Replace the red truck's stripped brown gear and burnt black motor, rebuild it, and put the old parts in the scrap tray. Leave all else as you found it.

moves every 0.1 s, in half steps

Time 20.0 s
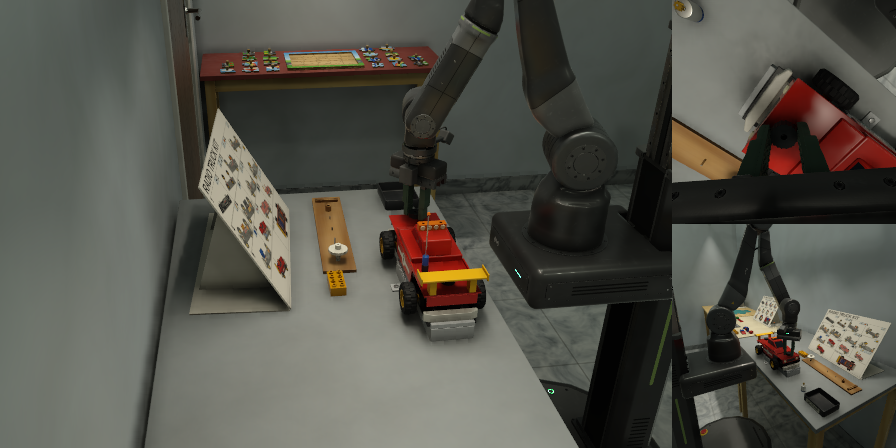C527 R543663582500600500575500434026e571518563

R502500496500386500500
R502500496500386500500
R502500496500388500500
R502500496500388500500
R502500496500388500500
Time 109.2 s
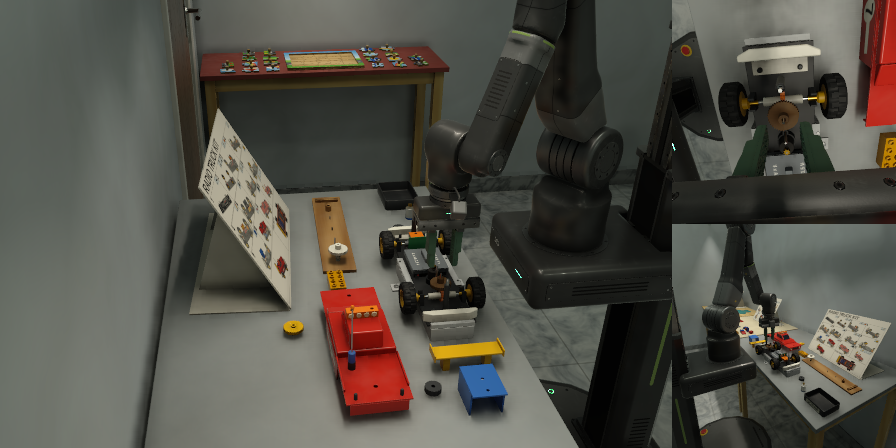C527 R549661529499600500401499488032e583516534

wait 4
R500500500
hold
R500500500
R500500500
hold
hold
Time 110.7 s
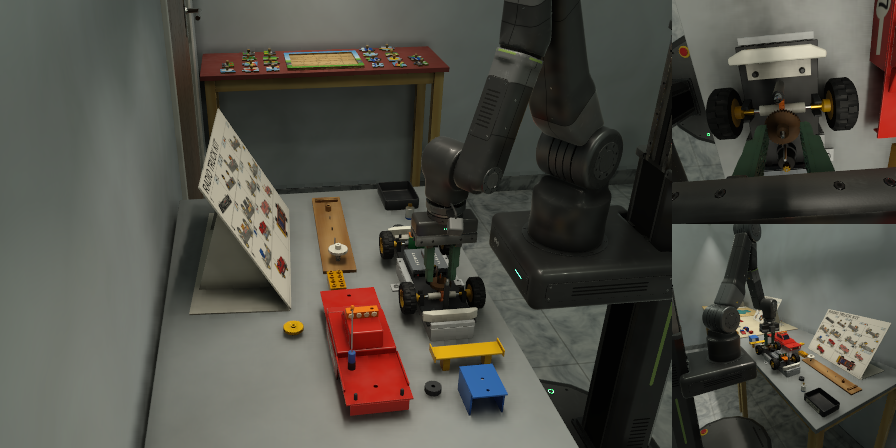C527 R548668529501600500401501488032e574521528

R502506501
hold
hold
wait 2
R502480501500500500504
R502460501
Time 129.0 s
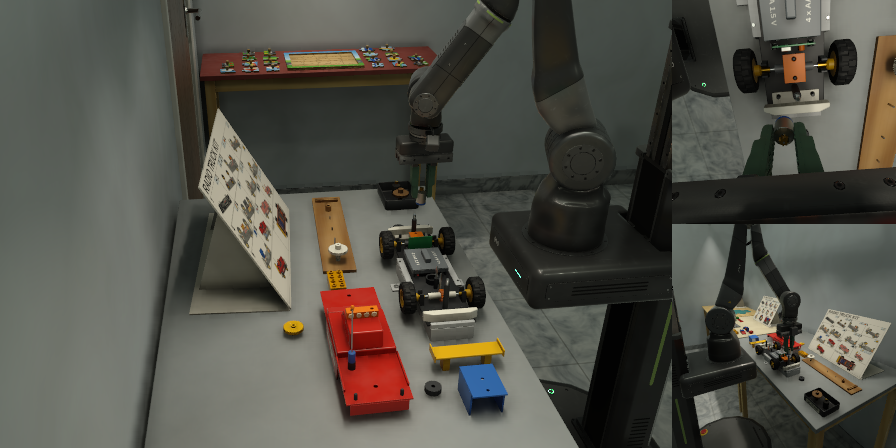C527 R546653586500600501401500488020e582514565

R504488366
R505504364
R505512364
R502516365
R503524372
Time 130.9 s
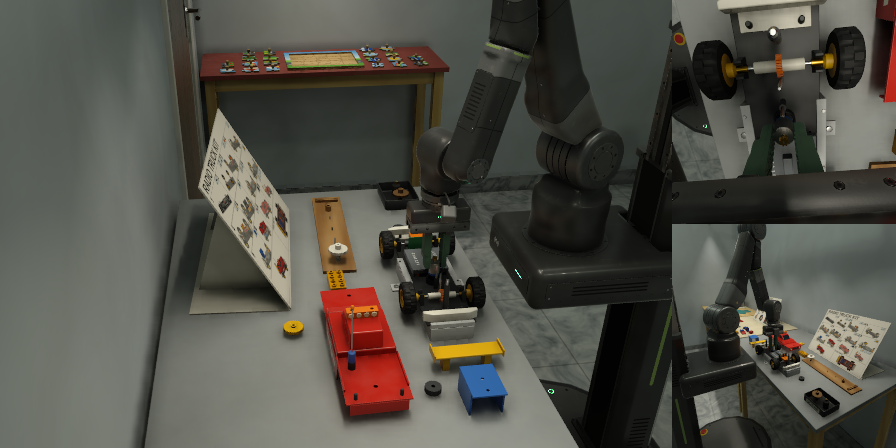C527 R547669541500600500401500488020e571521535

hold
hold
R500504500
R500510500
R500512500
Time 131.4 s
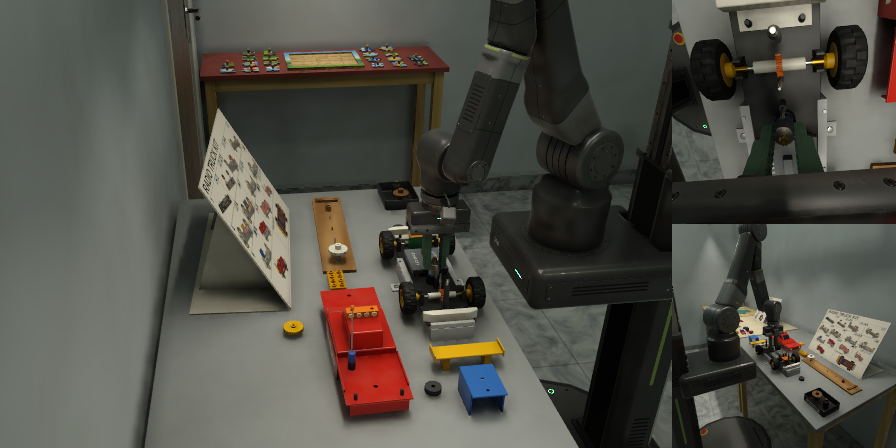C527 R547669541500600500401500488020e569522534

R499512502
R501510503
R500510500
R502510501
R502510501
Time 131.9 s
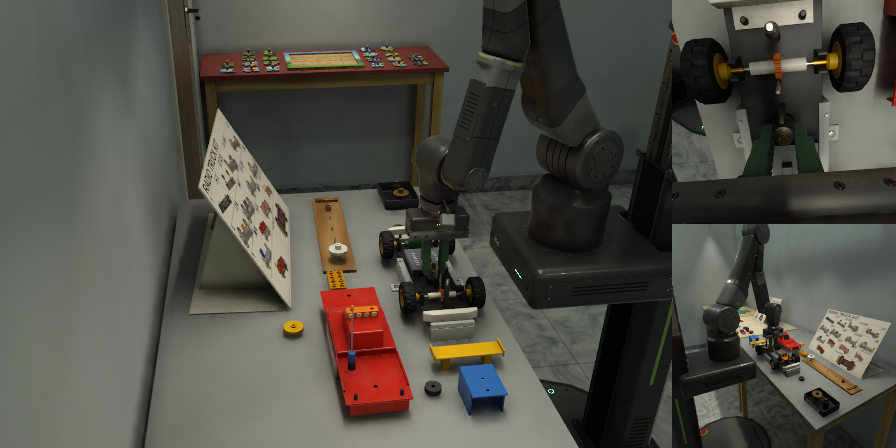C527 R547673541500600500401500488020e565524532

hold
hold
R500500500500500500517
hold
hold
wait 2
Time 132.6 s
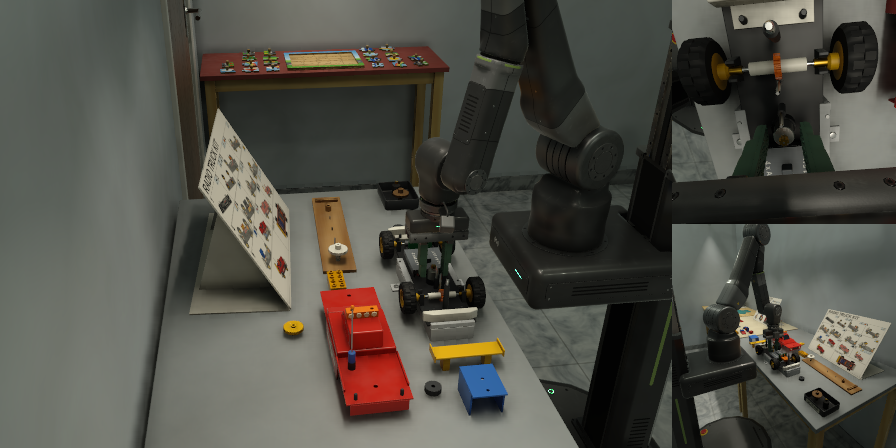C527 R547674541500600500401500488037e565525532

R502500501
R502496501
R502472501
R499446502
R491426509
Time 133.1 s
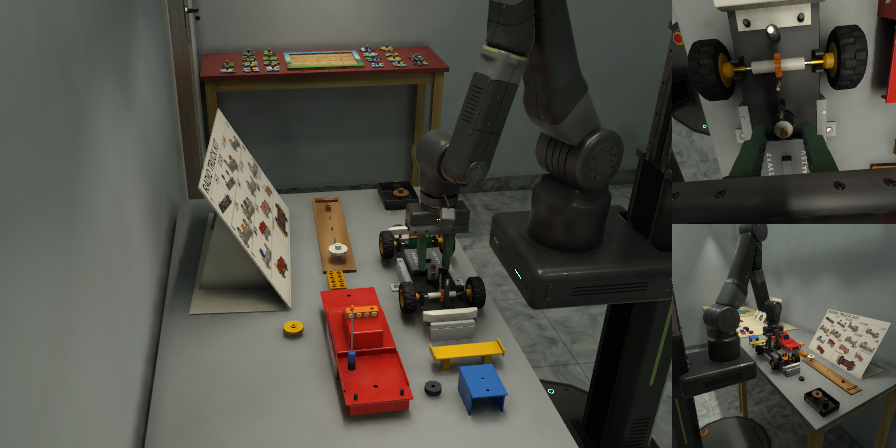C527 R547668541500600500401500488037e571520536

R475422519500500500495
R447450539
R424488554
R411510563
R410514565
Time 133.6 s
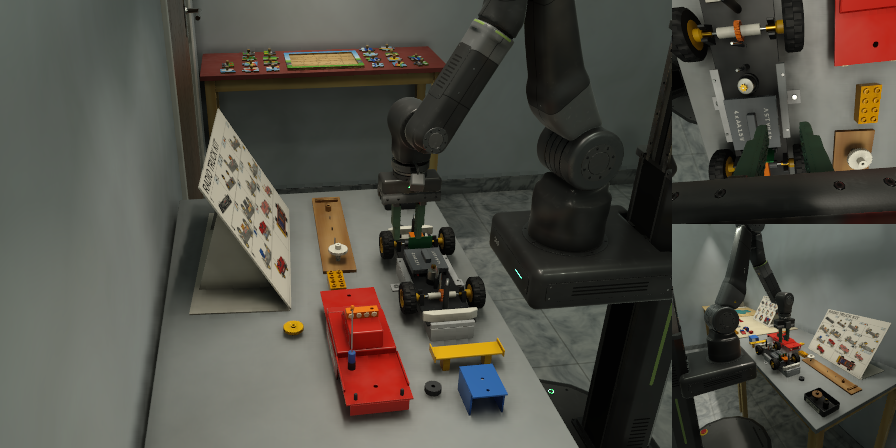C527 R532658552500600499401500488032e574517547

R410514565
R411514563
R413512564
R416514561
R431522551
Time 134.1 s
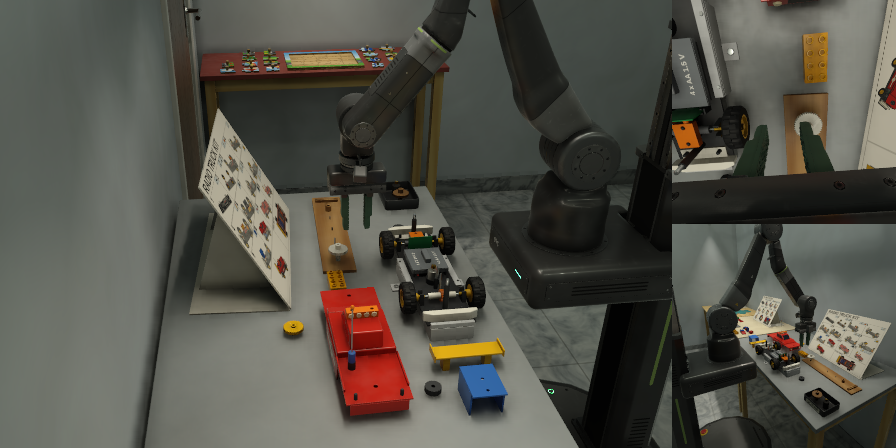C527 R509662569500600500401500488032e557525555

R452526534
R476518517
hold
hold
hold
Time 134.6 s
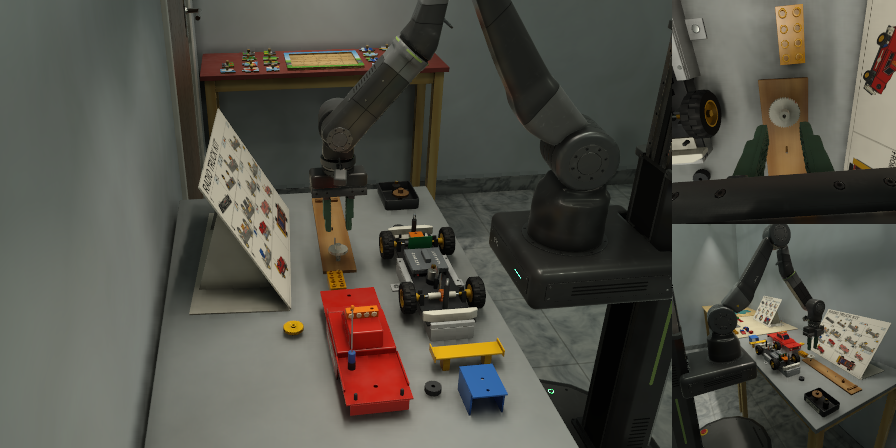C527 R502665573500600500401500488032e551530558

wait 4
R503498499
hold
hold
hold
R502516496
R500534496
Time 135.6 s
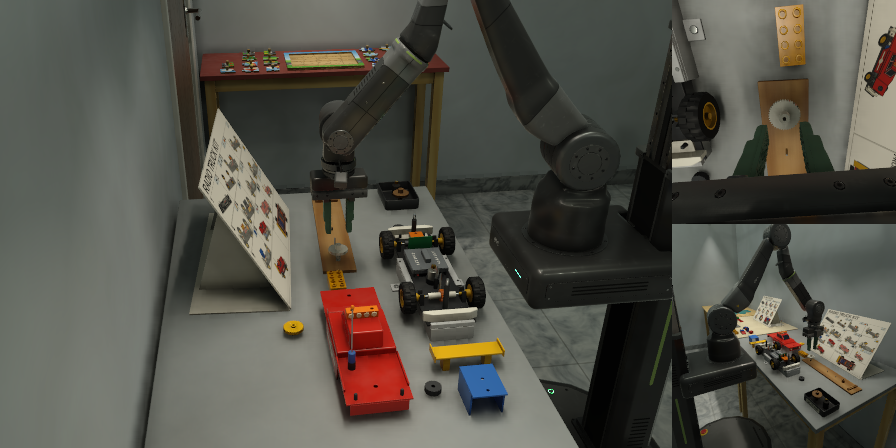C527 R502668573500600500401500488032e550530557

R500542496
R501536498
R504528500
R503520499500500500476
R503510499
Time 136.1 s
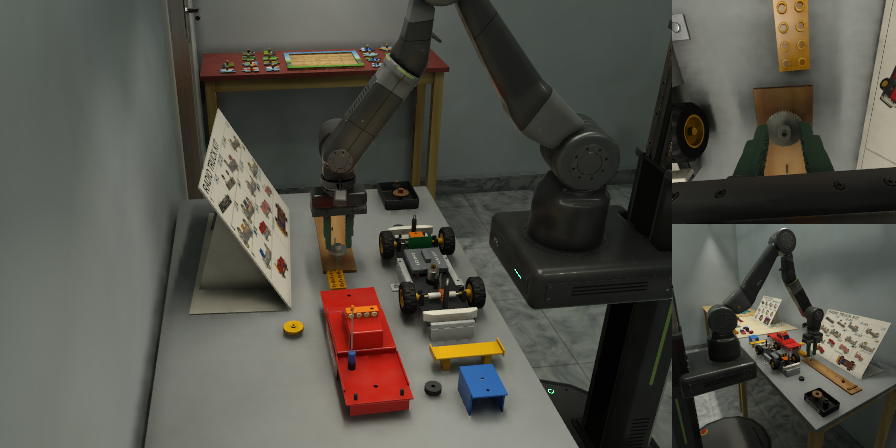C527 R502676572500600500401500488032e543536557

R500504500
R502500501
hold
hold
R502500501500500500496
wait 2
R502484501
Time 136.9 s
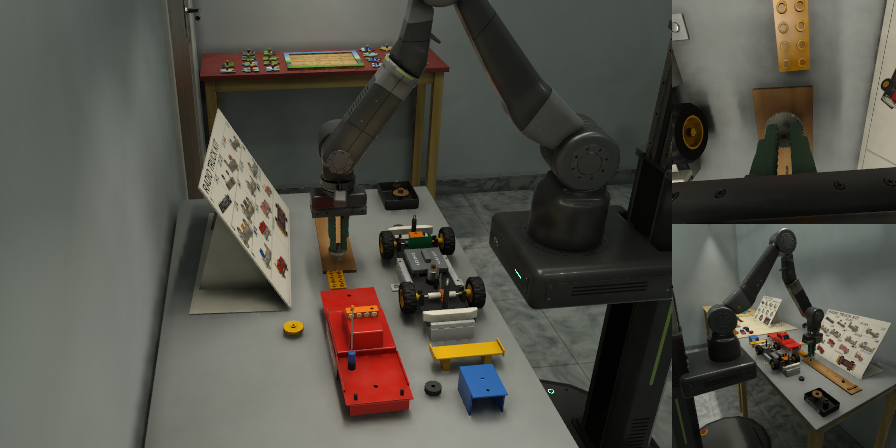C527 R502676572500600500401500488011e543536557

R503466499
R509446491
R520438483
R544446461
R564460442
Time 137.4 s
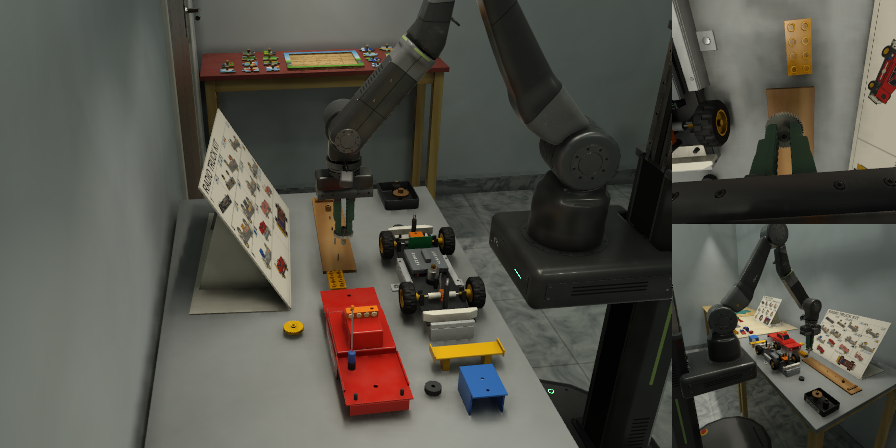C527 R506664569500600500401500488011e554527555

R575468430
R577470429
R577472429
R579474430
R579474430
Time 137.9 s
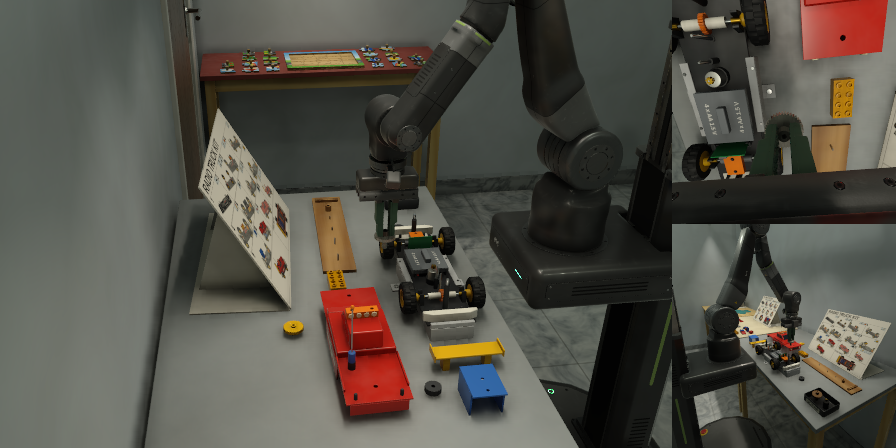C527 R526656550500600501401500488011e573518546

R577472429
R575472430
R574476432
R564494442
R549514455
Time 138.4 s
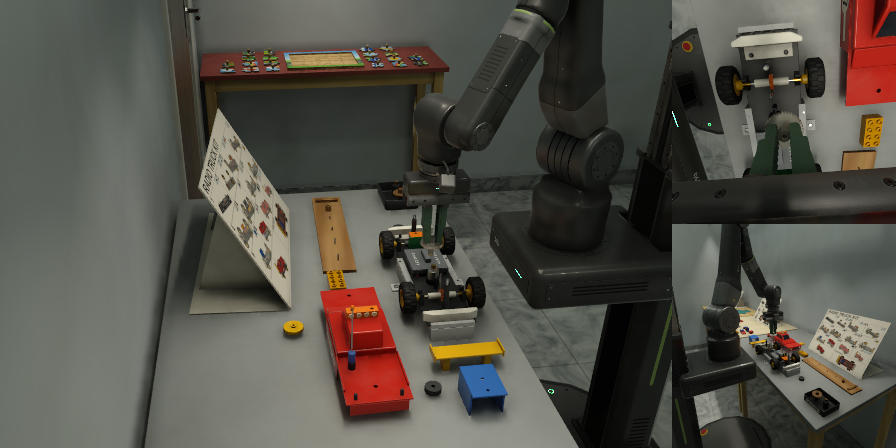C527 R544650533500600501401500488011e591512543

R527526473
R510526489
R501516498
R499506502
hold
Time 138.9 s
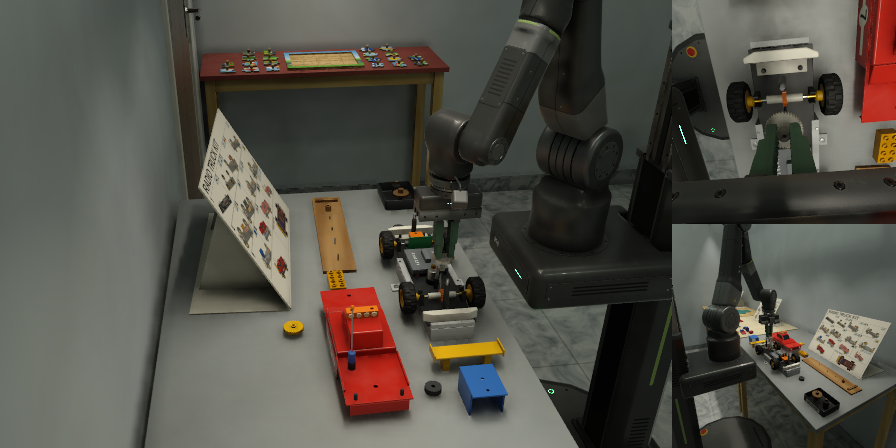C527 R549656529500600500401500488011e588514538

hold
R500500500
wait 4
R501500503
hold
hold
hold
R499502502
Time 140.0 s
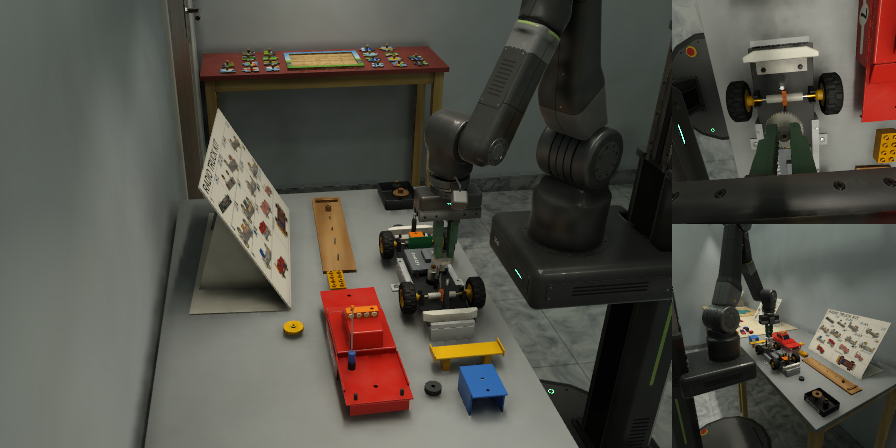C527 R549656529500600500401500488011e588514538

R497506501
R497508501
R499510502
R500510500
R500510500
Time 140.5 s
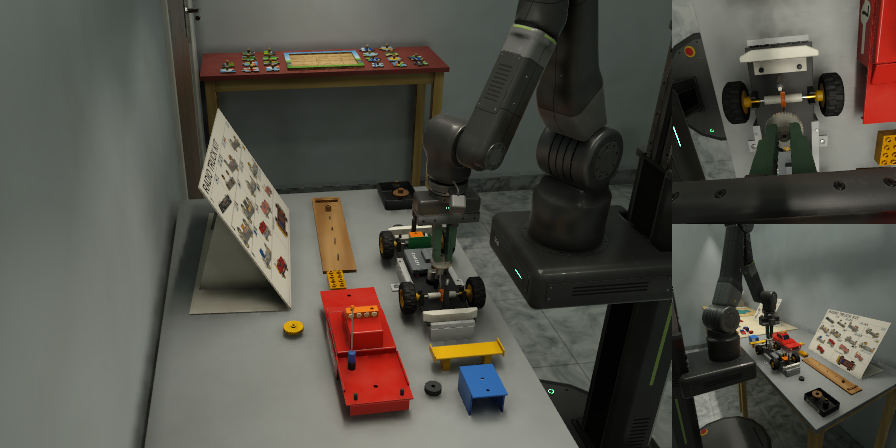C527 R549658529500600500401500488011e585515536

R500510500
R501512503
R502510501
R502510501
R500510500
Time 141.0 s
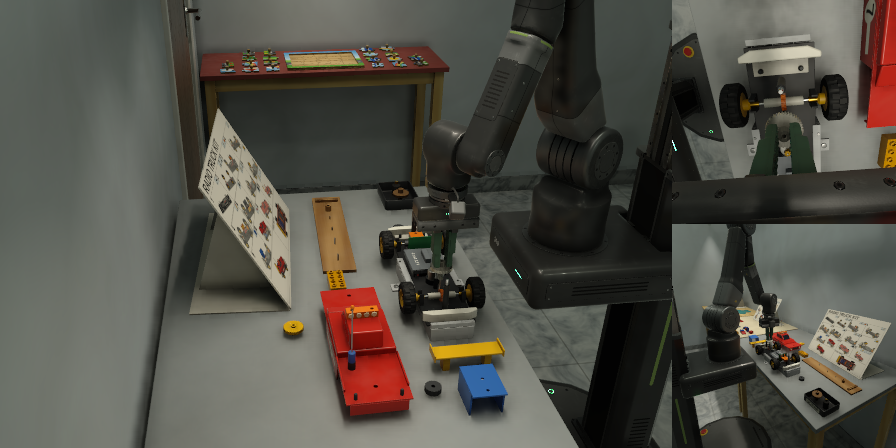C527 R549661529500600500401500488011e582516534

R499510502
R501510503
R502510501
R502512501
R499510502
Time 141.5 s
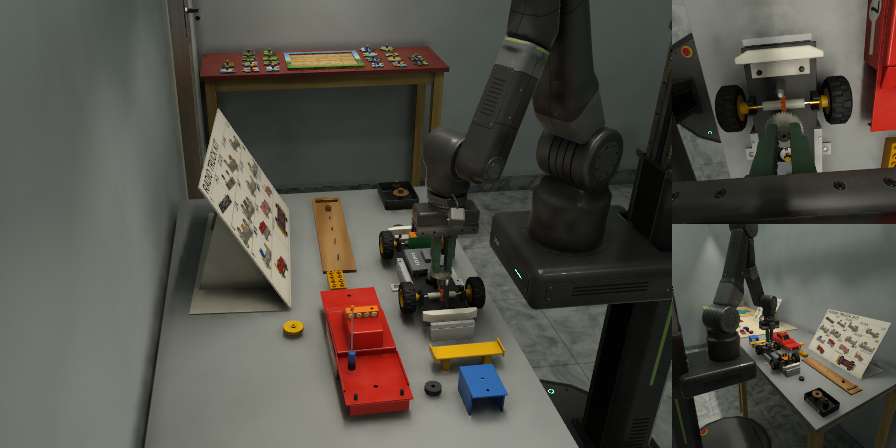C527 R549664529500600500401500488011e579518532

R499510502
R502510501
R502512501
R499510502
R499510502
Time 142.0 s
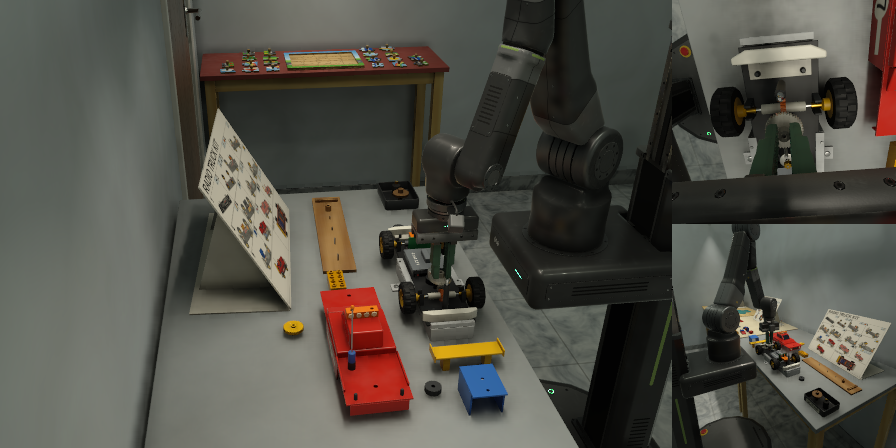C527 R548667529501600500401501488011e576520529

R502510501
R502510501
R501510503
R499508502
hold
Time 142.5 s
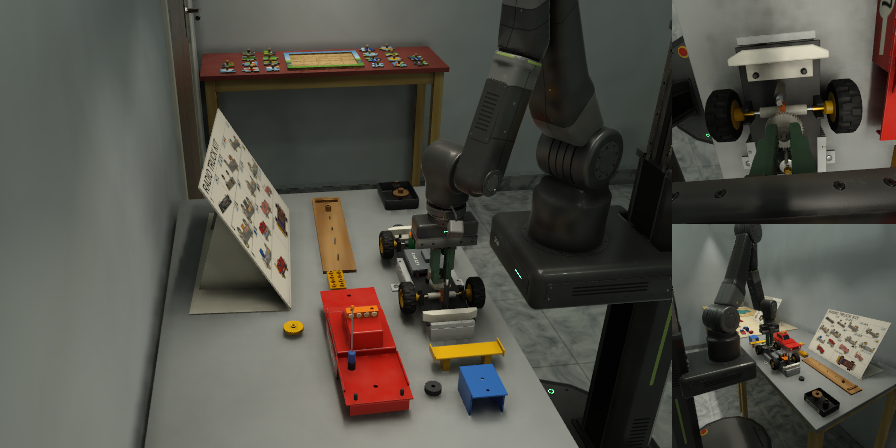C527 R548670529500600500401500488011e573522527

hold
R502500501499500502521
hold
hold
hold
